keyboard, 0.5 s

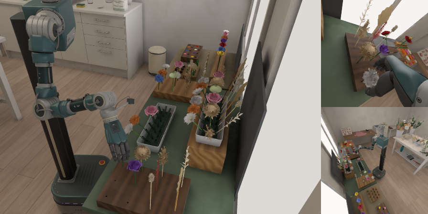R -142 743 713, 0 100 1, 48 1 -88, 69, tips 15 5 125, 21 89 126, 4 89 126, -12 89 122, -28 91 108. Base. Camera 893, 1 59 81, 100 -3 0

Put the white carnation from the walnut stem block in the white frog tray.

> f27 w1 q1
